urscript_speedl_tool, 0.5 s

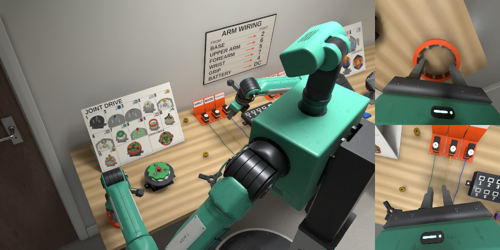R 213 1051 1174, -26 94 22, 64 0 77, 23. L -258 1167 726, 0 100 0, -30 0 -95, 64. Base. Camera 1996, 0 69 72, 100 -1 0

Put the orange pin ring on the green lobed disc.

speedl(in_tool([0.000, 0.000, 0.000, 0.00, 0.00, 0.00]), a=5) # right
rq_move(202) # right
speedl(in_tool([0.000, -0.002, 0.004, 0.01, -0.01, 0.02]), a=5) # left
rq_move(13) # left
set_base([0.000, 0.000, 0.000])
